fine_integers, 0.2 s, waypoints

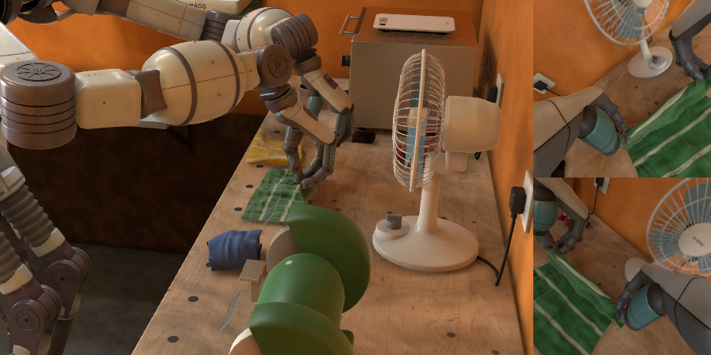R 772 -185 964, -16 -2 -99, 97 16 -16, 0, tips 21 53 151, 30 67 153, 6 67 153. L 789 28 957, -15 1 -99, -98 14 15, 0, tips 22 -52 150, 30 -69 153, 6 -70 153. Base. Camera 956 -1598 1614, -16 89 -42, 98 18 1
77151,-18513,96448,-19557,-23123,1734,0,2144,5327,15101,3019,6706,15325,611,6670,15337,78876,2831,95699,19827,-22960,-1597,0,2168,-5166,15030,2953,-6854,15282,593,-7000,15304,0,0,0

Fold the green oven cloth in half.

73980,-17974,95080,-19283,-22187,3017,26,2272,5820,14925,2988,6293,15179,624,6529,15227,76331,3246,94662,19285,-22317,-2903,55,2230,-5419,14941,2938,-6649,15212,591,-6992,15306,-7,19,2
